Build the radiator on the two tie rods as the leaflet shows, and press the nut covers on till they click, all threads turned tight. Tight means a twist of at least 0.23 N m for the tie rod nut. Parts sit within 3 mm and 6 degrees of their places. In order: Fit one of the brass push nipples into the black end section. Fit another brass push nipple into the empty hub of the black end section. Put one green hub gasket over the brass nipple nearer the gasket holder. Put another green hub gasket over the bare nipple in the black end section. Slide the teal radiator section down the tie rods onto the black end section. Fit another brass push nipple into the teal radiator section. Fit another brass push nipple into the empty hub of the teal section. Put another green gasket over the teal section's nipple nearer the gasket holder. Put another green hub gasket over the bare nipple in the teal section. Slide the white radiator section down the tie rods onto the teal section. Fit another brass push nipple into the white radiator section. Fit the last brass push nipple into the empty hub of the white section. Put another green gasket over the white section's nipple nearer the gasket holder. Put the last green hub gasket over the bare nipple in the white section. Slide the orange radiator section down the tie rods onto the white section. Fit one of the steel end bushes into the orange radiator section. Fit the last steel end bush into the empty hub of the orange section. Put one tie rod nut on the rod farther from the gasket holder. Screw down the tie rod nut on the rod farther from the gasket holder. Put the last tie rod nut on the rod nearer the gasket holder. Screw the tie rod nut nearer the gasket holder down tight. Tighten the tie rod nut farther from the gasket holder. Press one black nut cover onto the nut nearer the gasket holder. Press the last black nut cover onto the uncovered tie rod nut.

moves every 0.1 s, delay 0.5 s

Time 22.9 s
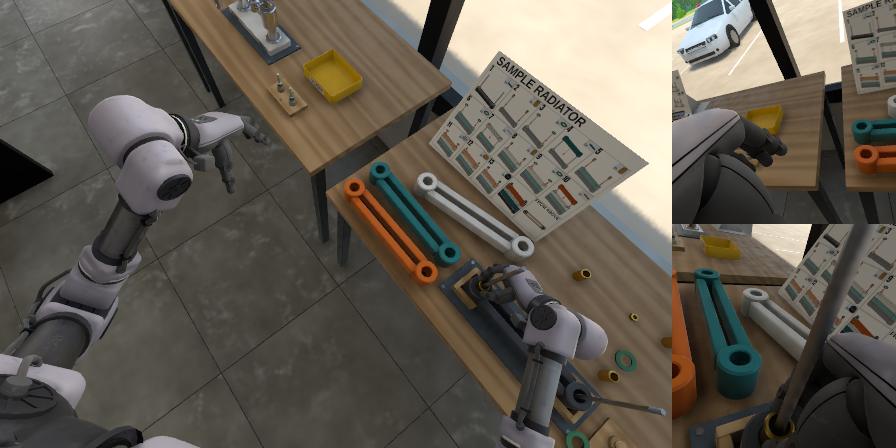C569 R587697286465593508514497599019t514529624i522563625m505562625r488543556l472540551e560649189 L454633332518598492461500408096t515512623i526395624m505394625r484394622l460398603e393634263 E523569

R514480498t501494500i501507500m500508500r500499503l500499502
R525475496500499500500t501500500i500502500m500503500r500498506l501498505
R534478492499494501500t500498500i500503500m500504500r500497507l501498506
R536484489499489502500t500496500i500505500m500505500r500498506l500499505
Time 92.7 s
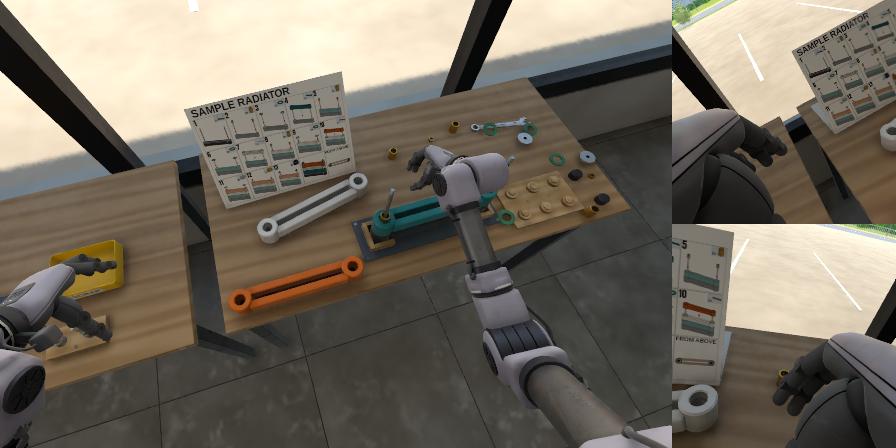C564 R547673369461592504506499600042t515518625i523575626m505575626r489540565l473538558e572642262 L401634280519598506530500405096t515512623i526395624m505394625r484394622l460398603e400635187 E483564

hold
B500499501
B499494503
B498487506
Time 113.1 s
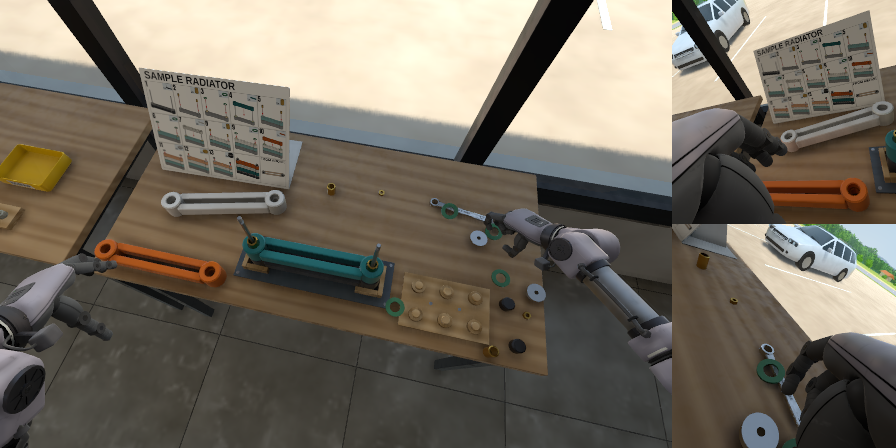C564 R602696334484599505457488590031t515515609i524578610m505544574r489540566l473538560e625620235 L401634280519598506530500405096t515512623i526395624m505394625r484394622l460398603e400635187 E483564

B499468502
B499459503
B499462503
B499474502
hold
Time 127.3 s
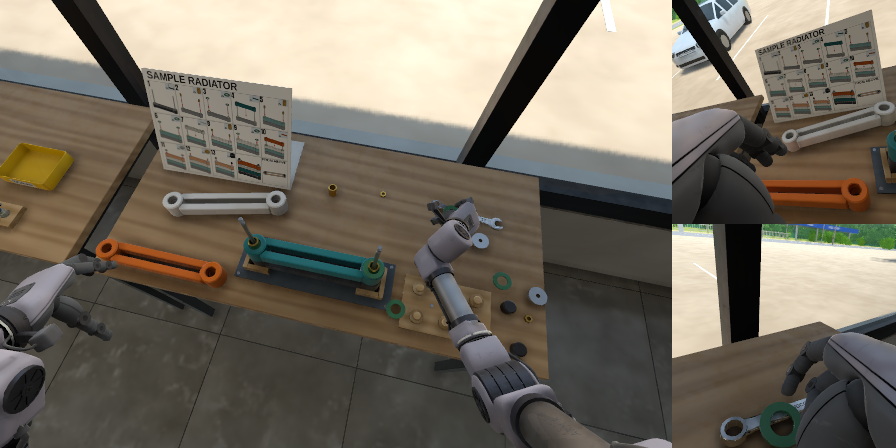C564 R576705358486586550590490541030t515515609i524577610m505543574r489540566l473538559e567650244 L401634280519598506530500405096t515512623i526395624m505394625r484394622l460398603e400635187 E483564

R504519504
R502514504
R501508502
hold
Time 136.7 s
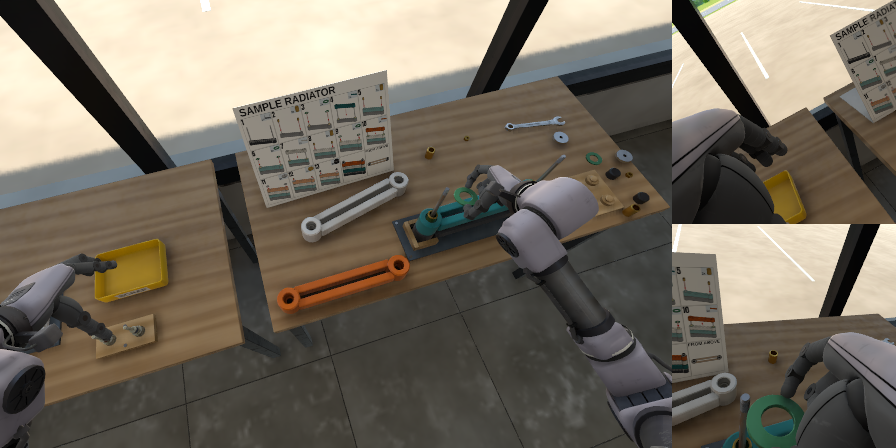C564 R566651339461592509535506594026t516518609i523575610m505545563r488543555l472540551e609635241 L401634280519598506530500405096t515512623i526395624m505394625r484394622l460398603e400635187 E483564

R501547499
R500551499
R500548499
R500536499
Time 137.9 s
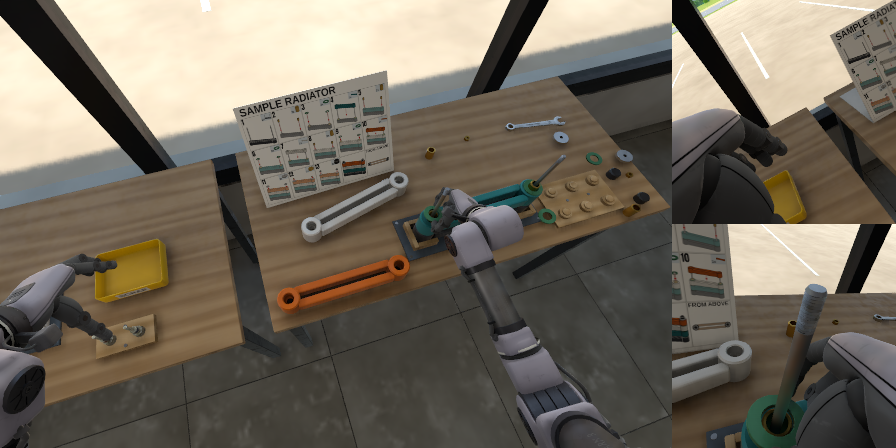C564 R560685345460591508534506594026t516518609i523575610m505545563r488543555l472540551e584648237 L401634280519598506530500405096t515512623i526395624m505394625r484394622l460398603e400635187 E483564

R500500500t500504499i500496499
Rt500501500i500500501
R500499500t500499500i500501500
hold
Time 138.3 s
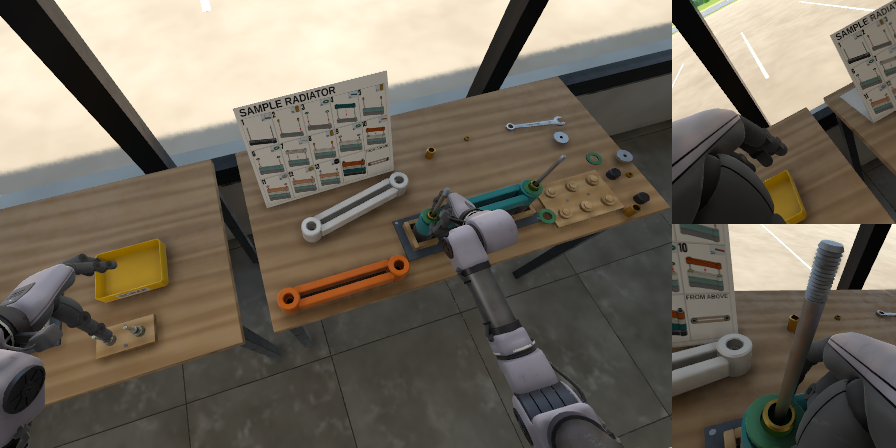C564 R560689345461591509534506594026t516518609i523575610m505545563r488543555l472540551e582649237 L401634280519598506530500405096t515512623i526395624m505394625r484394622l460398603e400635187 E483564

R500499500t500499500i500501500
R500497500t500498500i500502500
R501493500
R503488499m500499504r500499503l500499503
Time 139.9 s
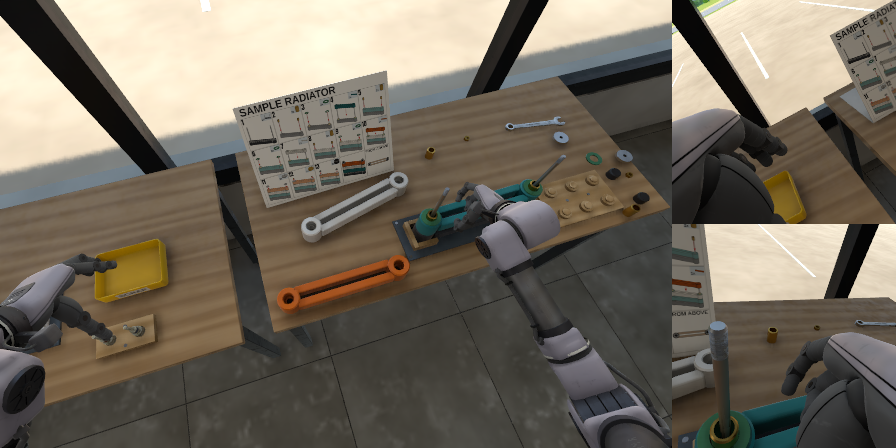C564 R571676343461591509534506594030t515516608i524578610m505543574r489540565l473537559e600641236 L401634280519598506530500405096t515512623i526395624m505394625r484394622l460398603e400635187 E483564

Rt500476509i502519508m500549542
Rt500483503i501513501m500550526
Rm500535507
Rt500497499m500518500
hold
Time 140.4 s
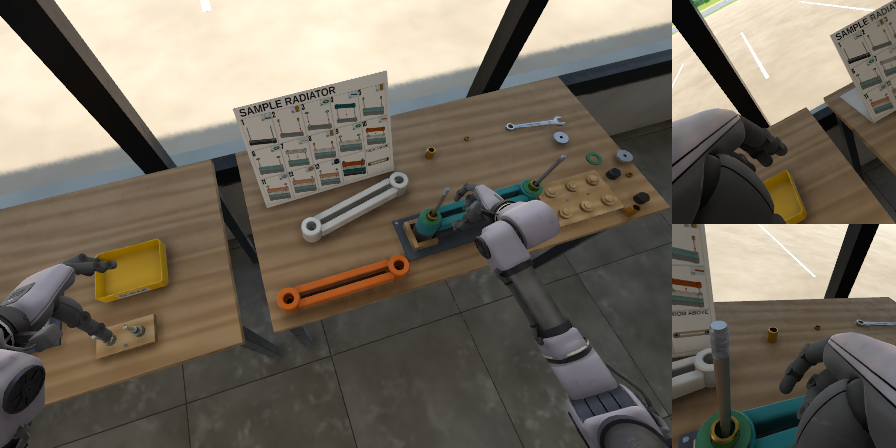C564 R571676343461592509534506594041t515510617i524588621m505545591r489540566l473537560e600641236 L401634280519598506530500405096t515512623i526395624m505394625r484394622l460398603e400635187 E483564

R500499500t500504501i500499500m500499500
R498488500500496499500t500508501i500496501m500493500
R496474502500492497500t500511501i499493501m500490500
R490466507500488494500t500511500i499491500m500489500
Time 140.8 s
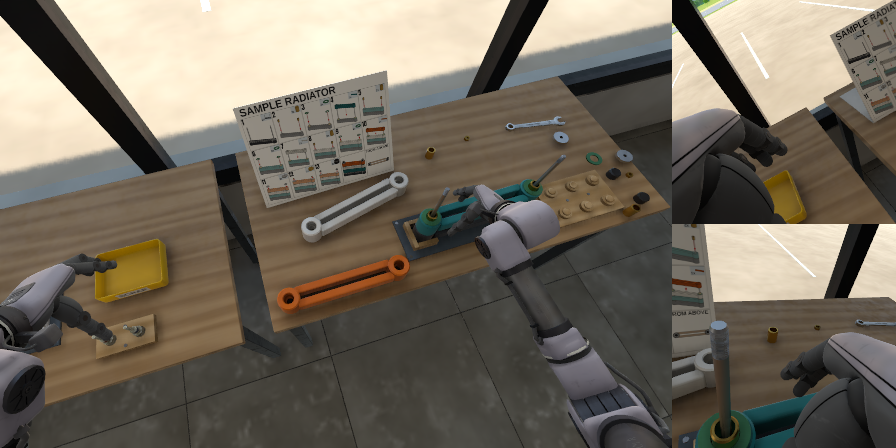C564 R571676343461592509534506594096t515489623i526605624m505603625r489540566l473537560e600641236 L401634280519598506530500405096t515512623i526395624m505394625r484394622l460398603e400635187 E483564

R481466511500485493500t500505500i499490500m500495500
R470472515500484493500t500505500i500495500m500495500
R462481519500484493500i500496500m500496500
R456491523500485493500t500505500i500499500m500499500
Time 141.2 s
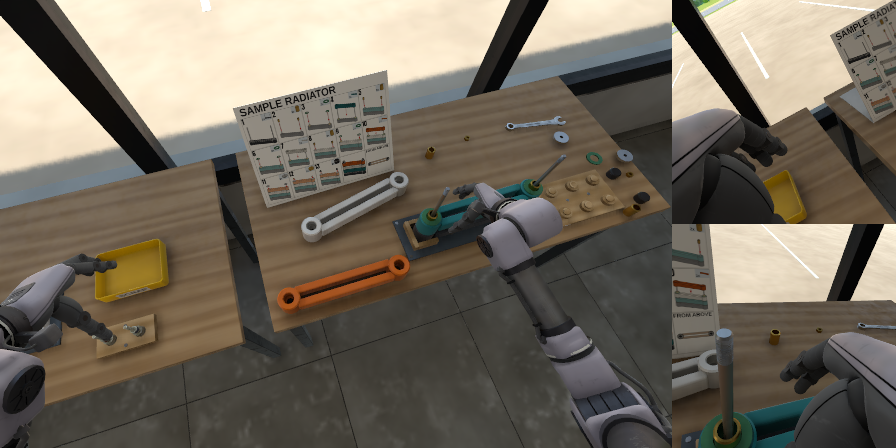C564 R570673343461592507531506595091t515495624i526602625m505600625r489540566l473537560e601641236 L401634280519598506530500405096t515512623i526395624m505394625r484394622l460398603e400635187 E483564

R453498524500485493500t500508500i500497500m500498500r500500498l500500498
R453504521501485493500t500499500m500499500r500499500l500501500
R453510518502484493500t500497500r500500501l500500501
R454520513502484493500l500500501
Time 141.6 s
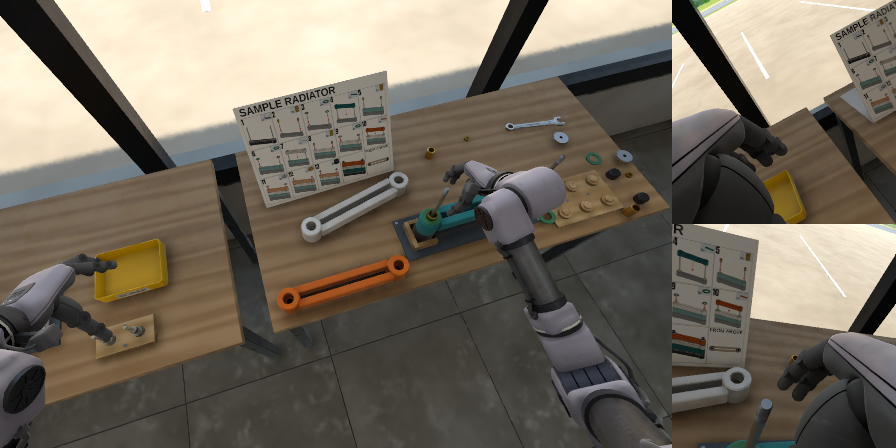C564 R561660348470595500511503599073t515504624i525592626m505591625r489540566l473537560e596641246 L401634280519598506530500405096t515512623i526395624m505394625r484394622l460398603e400635187 E483564

R458528507503484493500
R464537501503485493500
R469542496504485494500
R473543493504486495500
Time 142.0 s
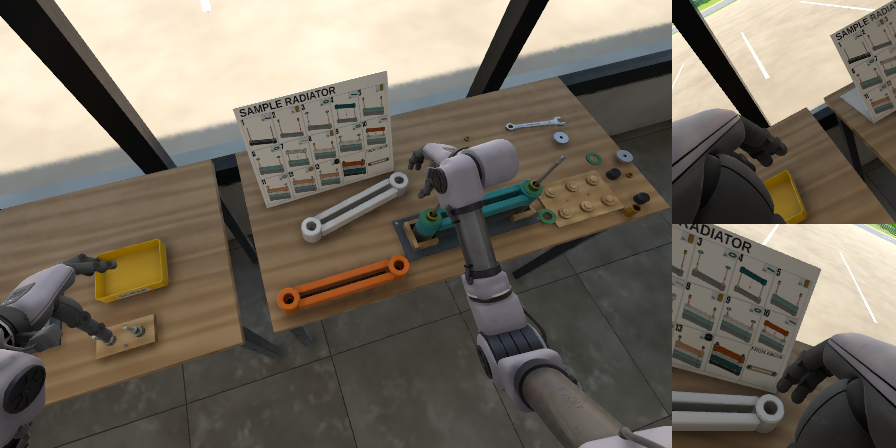C564 R542660357480598495489503599066t515508624i524589625m505589625r489540565l473538559e570644259 L401634280519598506530500405096t515512623i526395624m505394625r484394622l460398603e400635187 E483564

R475544491503486495500
R478539492503488495500
R482533494503490496500
R489519497502495498500
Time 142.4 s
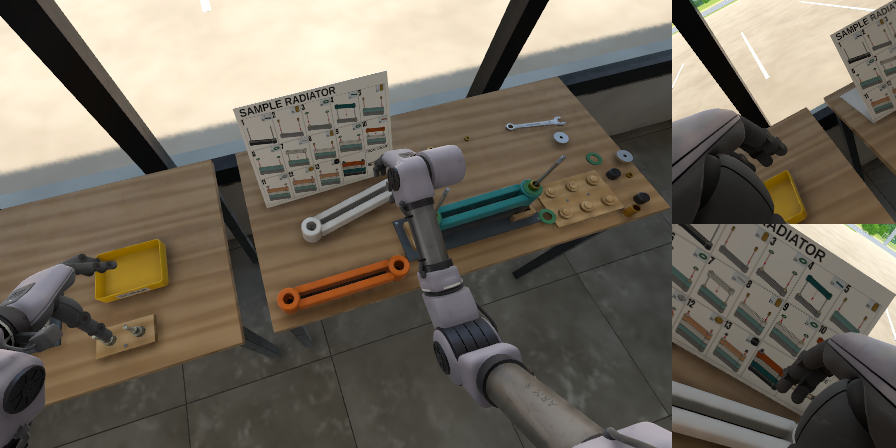C564 R526673359491599495467501595068t515505624i524589625m505589625r489540566l473538560e551643262 L401634280519598506530500405096t515512623i526395624m505394625r484394622l460398603e400635187 E483564

R496508499501498499500
hold
hold
hold
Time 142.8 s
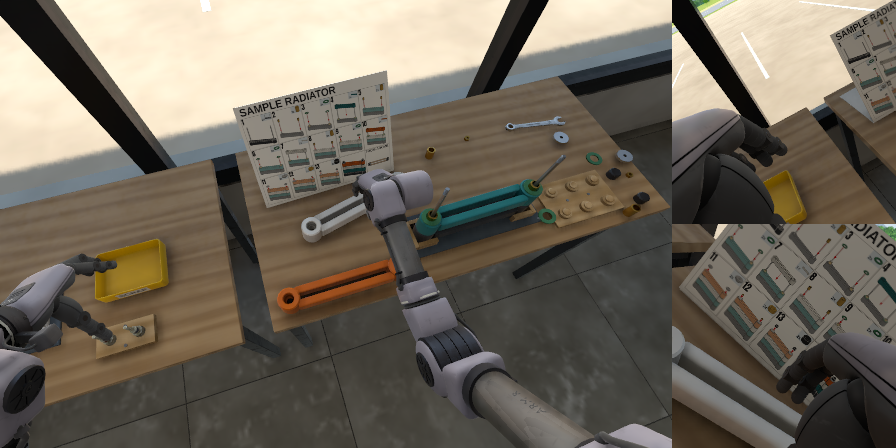C564 R516690356499600499450500587068t515505624i524589625m505589625r489540566l473538560e544644257 L401634280519598506530500405096t515512623i526395624m505394625r484394622l460398603e400635187 E483564

B499504500
B497512501
B496516502
hold
hold
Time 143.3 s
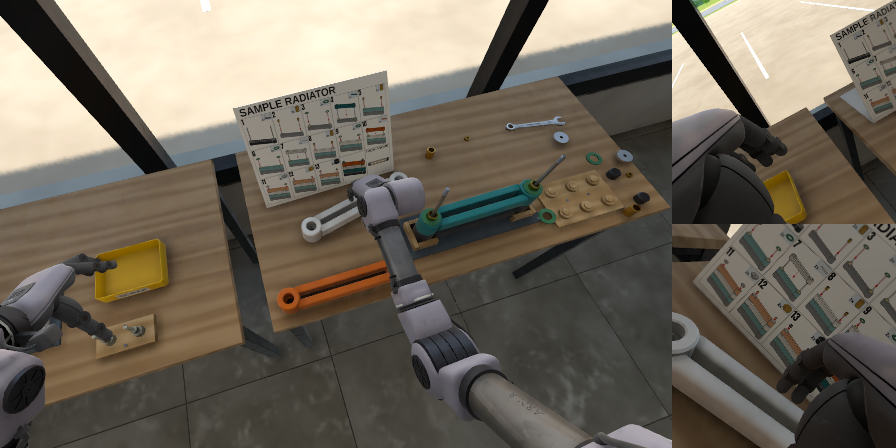C564 R515694356500600500447500585068t515505624i524589625m505589625r489540566l473538560e542644257 L401634280519598506530500405096t515512623i526395624m505394625r484394622l460398603e400635187 E483564

hold
hold
hold
hold
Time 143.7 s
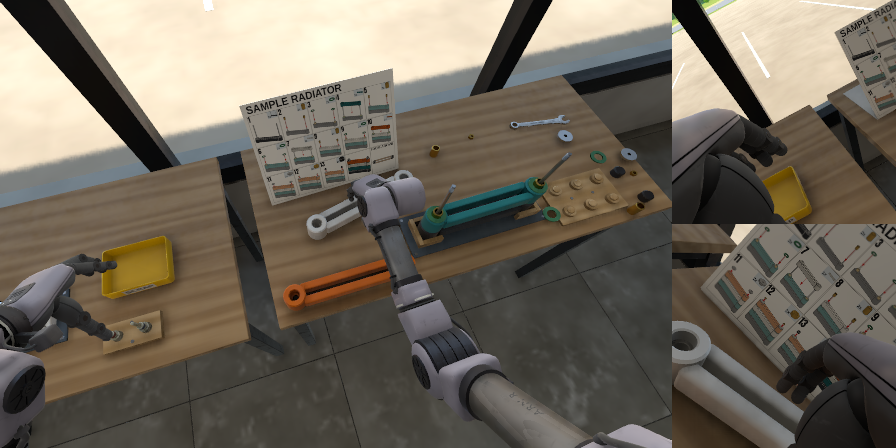C564 R514694355500600500447500585068t515505624i524589625m505589625r489540566l473538560e543644257 L401634280519598506530500405096t515512623i526395624m505394625r484394622l460398603e401635188 E483564

hold
hold
hold
R501504511
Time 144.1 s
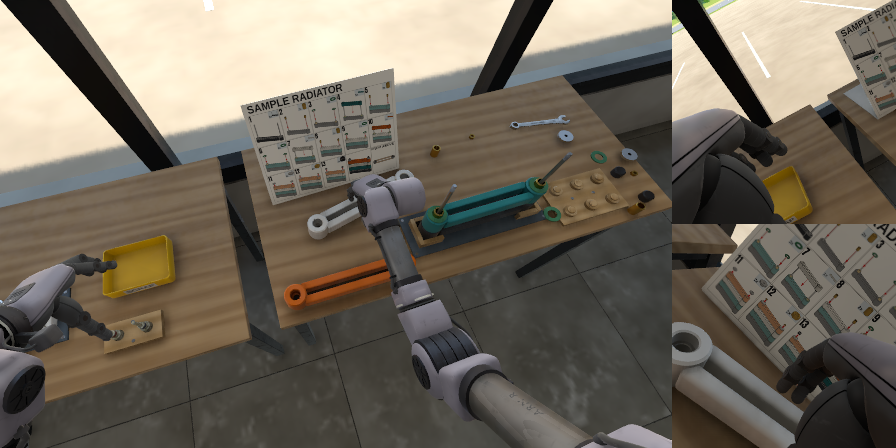C564 R515694356500600500447500585068t515505624i524589625m505589625r489540566l473538560e542644257 L401634280519598506530500405096t515512623i526395624m505394625r484394622l460398603e400635187 E483564

R502508523
R502510531
R502513529
R501518520
R501520509
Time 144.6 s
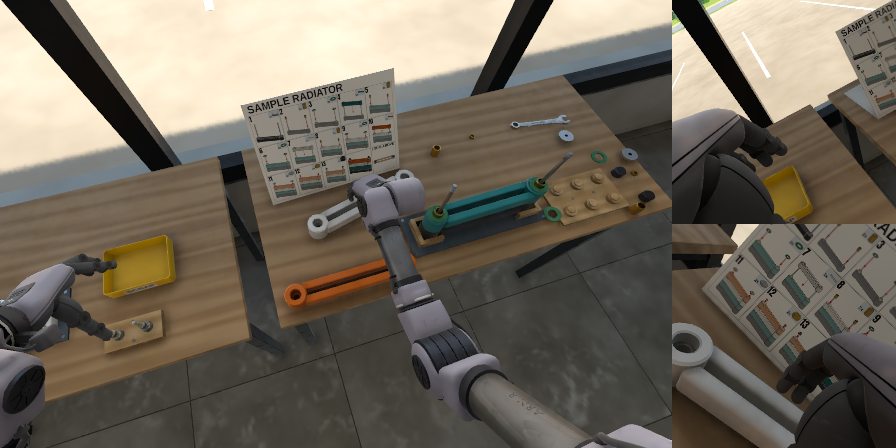C564 R515694356500600500447500585068t515505624i524589625m505589625r489540566l473538560e542644257 L401634280519598506530500405096t515512623i526395624m505394625r484394622l460398603e400635187 E483564

R500521502
R500521500
R500520501
R500518501
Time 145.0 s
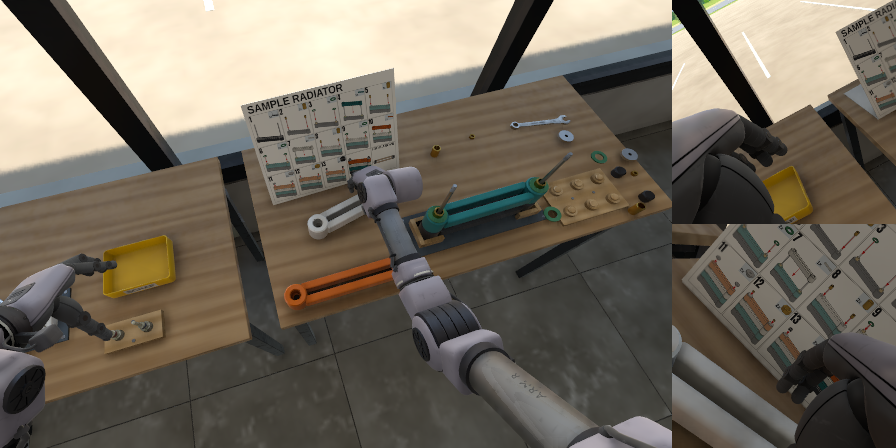C564 R515699367500600500447500585068t515505624i524588625m505589625r489540566l473538560e542636271 L401634280519598506530500405096t515512623i526395624m505394625r484394622l460398603e400635187 E483564

R500511500
hold
hold
Rt500502500i500499500m500498500
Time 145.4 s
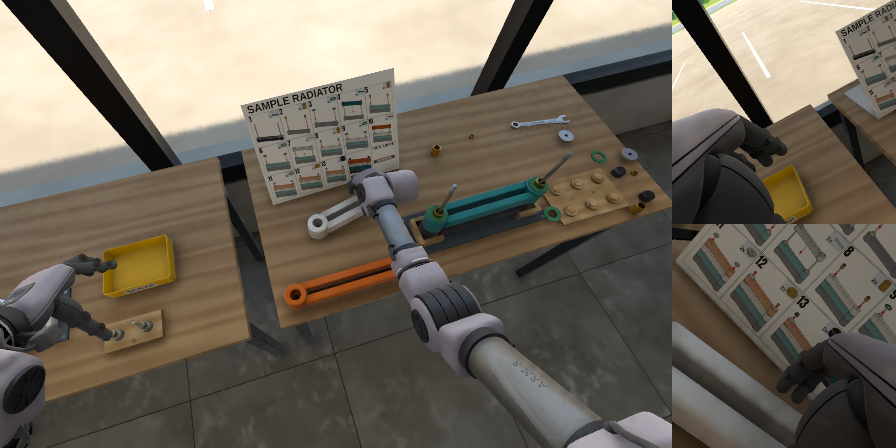C564 R515707369500600500447500585068t515505624i524588625m505589625r489540566l473538560e541634273 L401634280519598506530500405096t515512623i526395624m505394625r484394622l460398603e400635187 E483564

Rt500505500i500495500m500495500
Rt500505500m500495500
Rt500505500i500495500m500495500
Rt500505500i500495500m500495500
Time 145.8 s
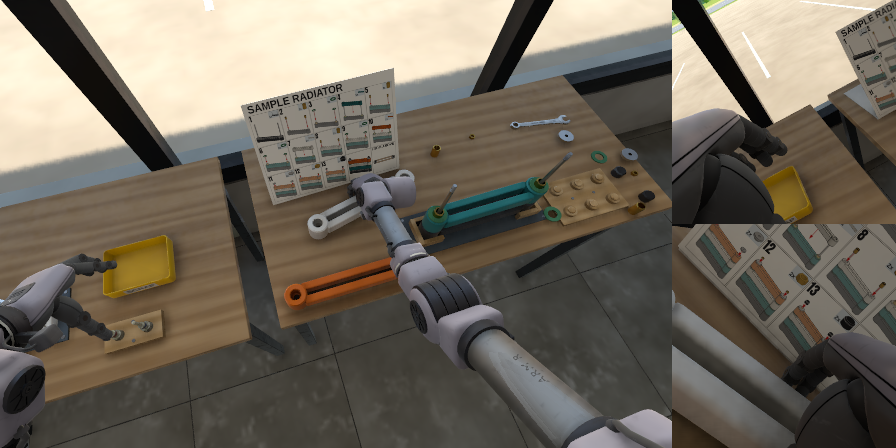C564 R515711369500600500447500585068t515505624i524588625m505589625r489540566l473538560e540631276 L401634280519598506530500405096t515512623i526395624m505394625r484394622l460398603e400635187 E483564

Rt500499500i500495500m500495500
Rt500499500i500495500m500495500
Ri500499500m500495500
Rt501512499i500495499m500495499r500500499l500500499
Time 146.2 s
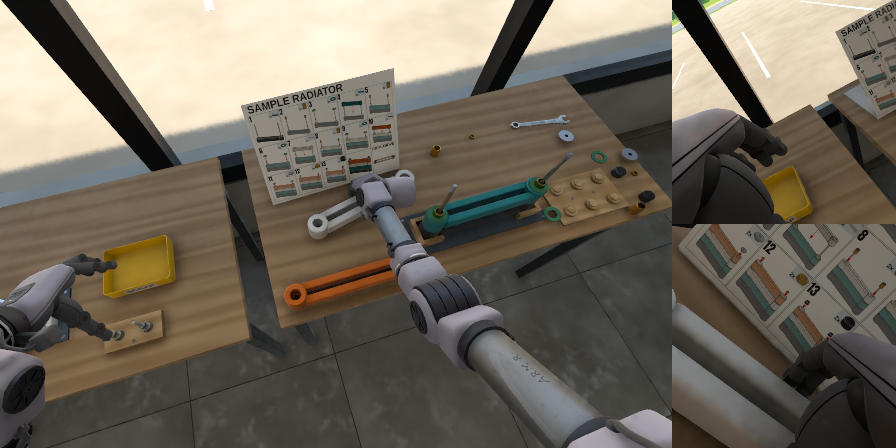C564 R515711369500600500447500585059t515510624i524584625m505584625r489540566l473538560e540631276 L401634280519598506530500405096t515512623i526395624m505394625r484394622l460398603e400635187 E483564

Rt501525496i499490498m500491497r500500497l500500497
R501499499t502534493i499485497m500486495
R501492500t502532494r500500497l500500497
R500483501t503533493i499482497m500483495r500500497
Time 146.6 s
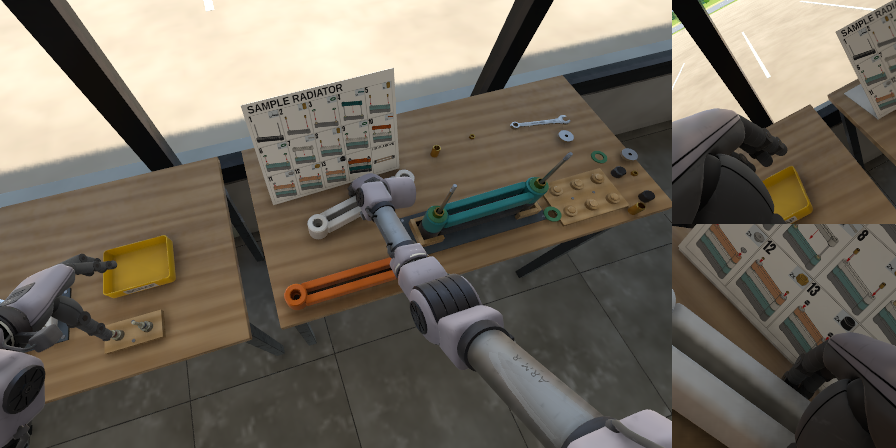C564 R515711369500600500447500585054t515509624i523579626m505579626r489540566l473538560e540632276 L401634280519598506530500405096t515512623i526395624m505394625r484394622l460398603e400635187 E483564

R500469503r500500497l500500498
R501456503r500500497l500500498
R510452501500501500500
R520453501500502500500i499483497r500501497l500501498
R531455502500503500500
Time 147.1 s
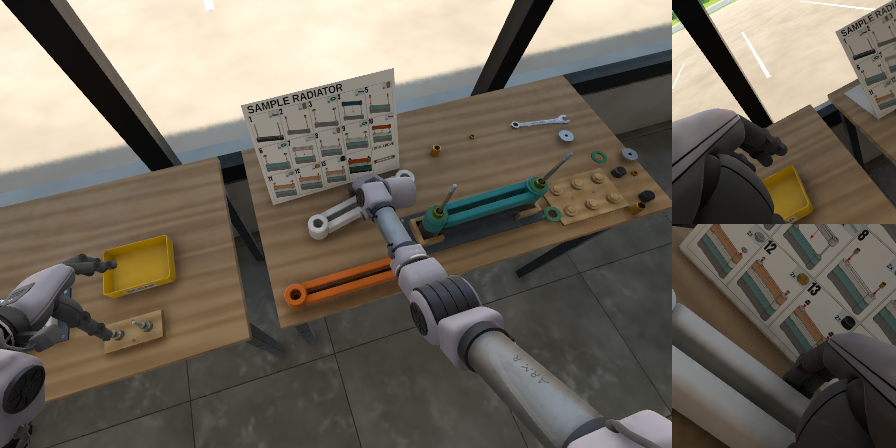C564 R516711368500600500447500585050t514513624i523578625m505578625r489540563l473538556e541632275 L401634280519598506530500405096t515512623i526395624m505394625r484394622l460398603e400635187 E483564

R537457502500503500500
R540459502500503500500r500501498l500501498
R540461502499503500500
R540460502499503500500
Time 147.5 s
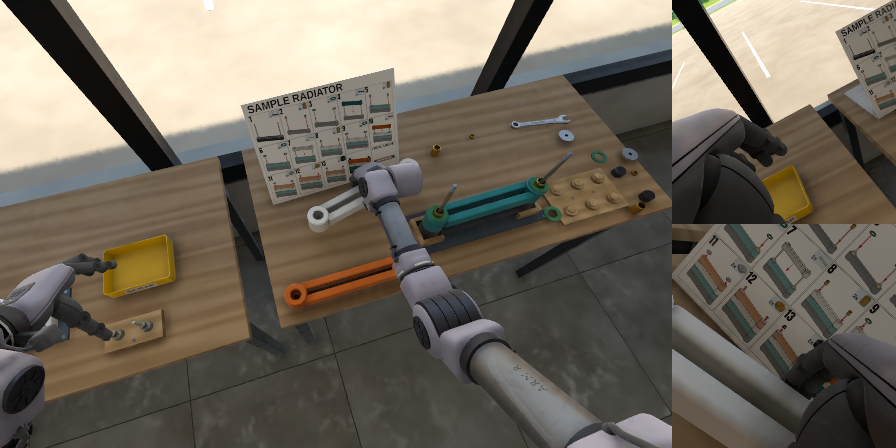C564 R517696369500600500448500585050t514513624i523578625m505578625r489540559l473538554e543637270 L401634280519598506530500405096t515512623i526395624m505394625r484394622l460398603e400635187 E483564

R541459502500504500500
R541460502500504500500
R541460502500504500500
R540460502500503500500
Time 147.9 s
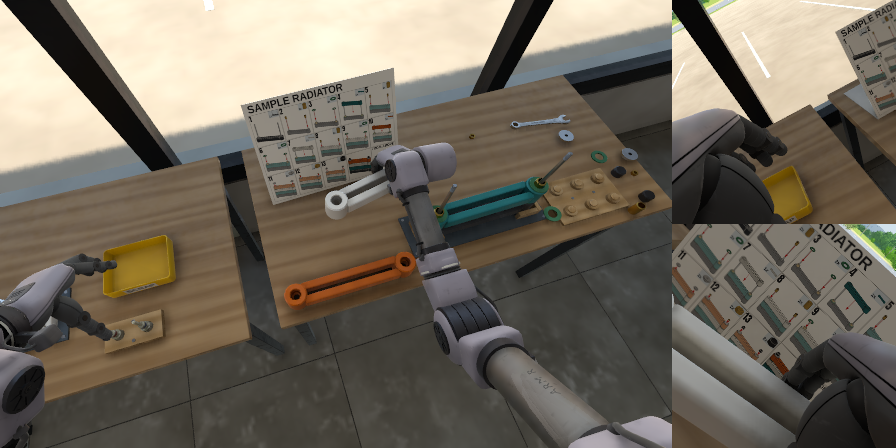C564 R531679369500600501451499587050t514513624i523578625m505578625r488542557l473539552e553639269 L401634280519598506530500405096t515512623i526395624m505394625r484394622l460398603e400635187 E483564

R540461501500503500500
R541462500500503500500
R544463499500504500500
R546469495499504500500
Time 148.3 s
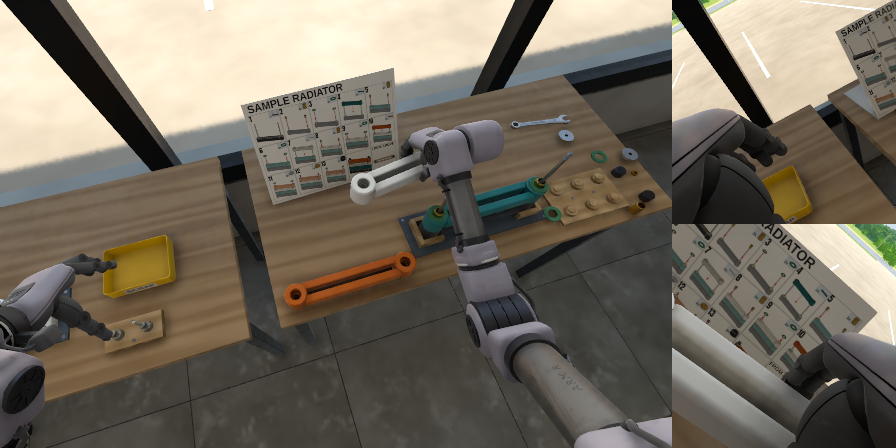C564 R550661369500600500457500590050t514513624i523578625m505578625r488542556l472539551e571636272 L401634280519598506530500405096t515512623i526395624m505394625r484394622l460398603e400635187 E483564

R549476490499504500500
R551486485500504500500
R550492482500503500500
R544497481500503500500
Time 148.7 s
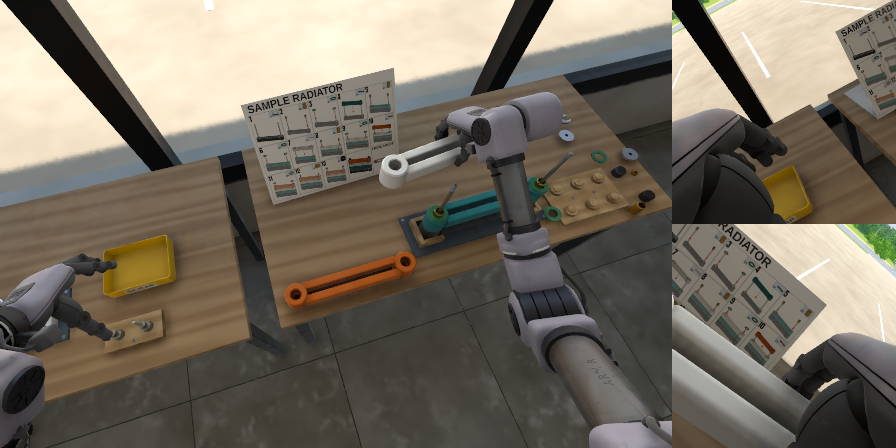C564 R564648369500600501460499592050t514513624i523578625m505578625r488542556l472539551e583632274 L401634280519598506530500405096t515512623i526395624m505394625r484394622l460398603e400635187 E483564

R534499485
R518500492500501500500t505534492m500484496r500501500l500501500
R507499498500501500500
hold
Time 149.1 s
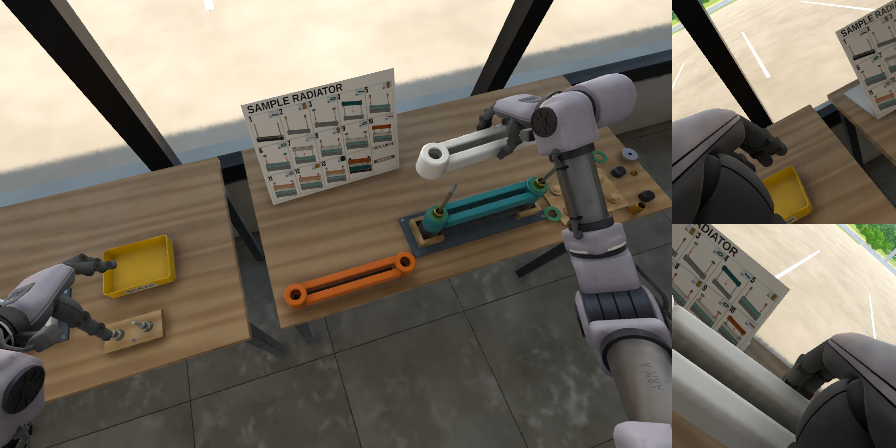C564 R584638366500600500465500594050t514513624i523578625m505578625r488542556l472539551e605622270 L401634280519598506530500405096t515512623i526395624m505394625r484394622l460398603e400635187 E483564

hold
hold
hold
R499498500501500497500
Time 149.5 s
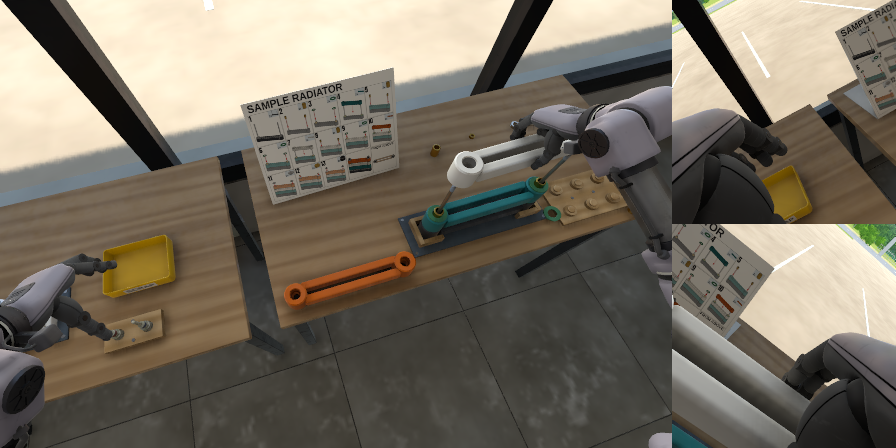C564 R598638359500600500468500595050t514512625i523577625m505577625r488543556l472540551e624610259 L401634280519598506530500405096t515512623i526395624m505394625r484394622l460398603e400635187 E483564

R498498499501500494500
hold
hold
Rt502533492
